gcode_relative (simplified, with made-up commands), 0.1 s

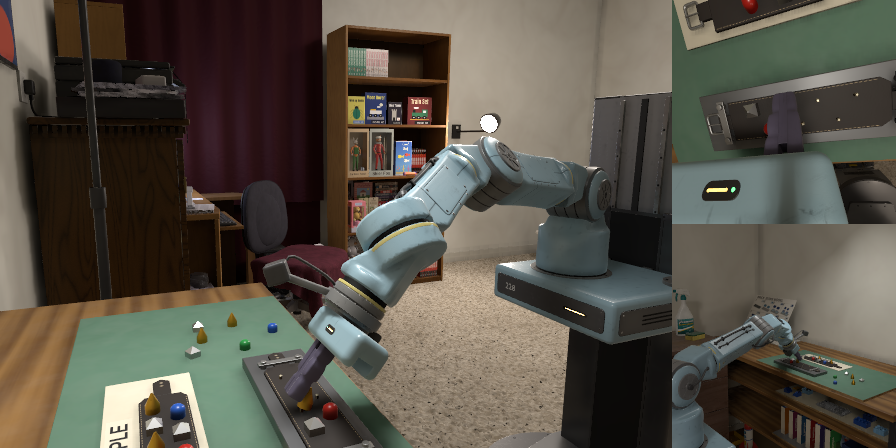R 815 346 834, 64 2 -77, 0 -100 -2, 0. Base. Camera 965 822 1095, -37 -91 -17, -93 38 0

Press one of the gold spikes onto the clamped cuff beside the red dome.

G91 G1 X0.0 Y0.0 Z0.0 A0.0 B0.0 C0.0 S7.3
M100 (base) -0.1 0.0 -0.1
